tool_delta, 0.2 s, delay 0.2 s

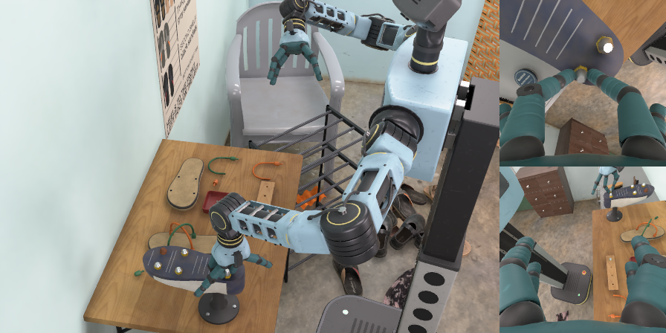R 128 923 1420, -1 51 -86, -97 19 13, 112, tips 19 -66 131, 19 66 131, -19 66 131, -19 -66 131. L -41 1157 907, 0 100 0, 89 0 46, 12, tips 19 12 133, 19 -16 132, -19 -95 113, -19 92 115. Base. Camera 1341, 0 66 75, 100 0 0

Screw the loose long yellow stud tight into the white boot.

R500501501500500500500 L507482502500500607488t500492497i500507498m500499499r500500500 B500500500
